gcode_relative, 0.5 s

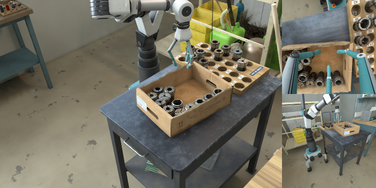R 505 -218 940, 3 -1 -100, 70 72 1, 65, tips 0 -39 199, 34 20 199, -34 19 199. Base. Camera 1325 -1201 1771, -60 50 -62, 68 73 -8

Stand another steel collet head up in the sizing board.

G91 G1 X61.7 Y-97.2 Z-0.7 A0.1 B-0.6 C5.4 S64.1
